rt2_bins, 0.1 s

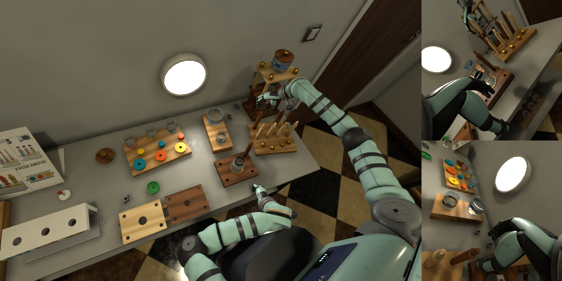R 627 -397 217, -1 1 -100, 91 43 0, 47, tips 13 10 104, 20 69 105, 5 70 105. L 316 -94 143, 0 0 -100, -91 42 0, 60, tips 12 -3 105, 20 -75 105, 6 -76 106. Base. Camera 306 228 965, 36 -34 -87, -58 -81 7

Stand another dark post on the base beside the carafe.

0 128 128 127 128 128 128 104 128 128 128 128 128 128 128 128 128 128 128 128 128 128 128 63 128 128 128 128 128 128 128 128 128 128 128 128
